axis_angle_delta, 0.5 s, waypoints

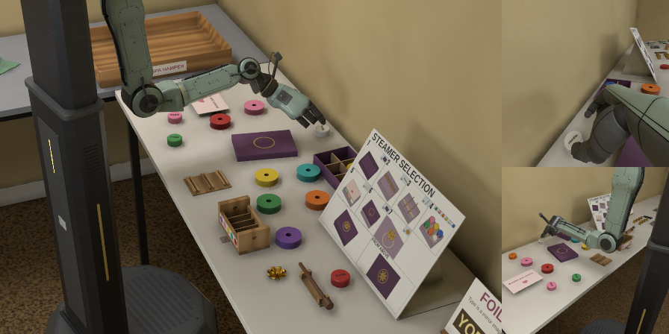R 617 -172 83, 67 -1 -74, -1 -100 0, 38, tips 19 17 148, 20 95 150, 8 52 90, -13 49 79. Base. Camera -875 -1869 1390, 49 67 -55, 80 -59 0

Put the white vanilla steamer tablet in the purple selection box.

position: 3.4 0.0 -4.1; rotation: 0.43 0.52 0.74 0.7; gripper: 3.8; thumb: 0.0 0.0 0.0; index: 0.0 0.0 0.0; middle: 0.0 0.0 0.0; ring: 0.0 0.0 0.0
base: 0.0 0.0 0.0
